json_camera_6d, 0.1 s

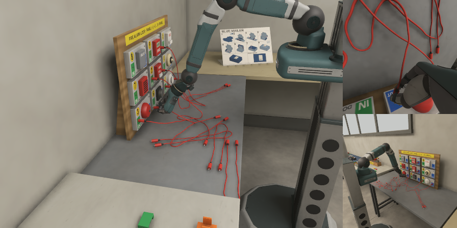R -66 -31 1323, -69 13 72, -14 94 -30, 2, tips 16 34 125, 17 57 125, 7 45 63. Base. Camera 1442, -4 -89 -45
{"arm": {"position": [-0.066, -0.031, 1.323], "rotation": [0.714, 0.307, 0.629, -0.137, 0.943, -0.304], "gripper": 0.002, "thumb": [0.016, 0.034, 0.125], "index": [0.017, 0.057, 0.125], "middle": [0.007, 0.045, 0.063]}, "base": [0.000, 0.000, 0.000]}

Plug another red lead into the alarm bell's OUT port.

{"arm": {"position": [-0.069, -0.031, 1.323], "rotation": [0.685, 0.290, 0.668, -0.129, 0.951, -0.280], "gripper": 0.000, "thumb": [0.017, 0.048, 0.120], "index": [0.018, 0.043, 0.120], "middle": [0.007, 0.045, 0.063]}, "base": [0.000, 0.000, 0.000]}
